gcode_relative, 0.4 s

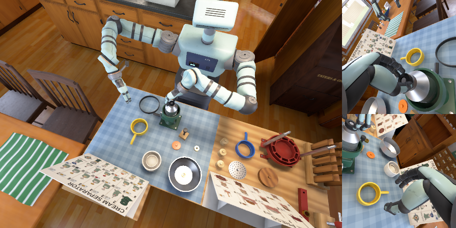R 501 -317 282, 0 0 -100, 71 71 0, 48, tips 13 9 104, 20 70 105, 5 70 105. L 423 -85 239, 0 0 -100, -71 70 0, 25, tips 19 -21 104, 21 -58 106, 5 -59 105. Base. Camera 870 41 970, -45 -13 -88, -33 94 3

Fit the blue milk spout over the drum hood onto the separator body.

T1 G91 G1 X-0.4 Y0.0 Z0.2 A0.0 B0.0 C0.0 S47.7
T2 G91 G1 X0.0 Y-0.3 Z13.9 A0.0 B0.0 C0.0 S42.6
T2 M100 (thumb) -3.7 7.9 0.0
T2 M100 (index) -1.0 -8.5 -1.0
T2 M100 (middle) 0.0 -6.8 0.1
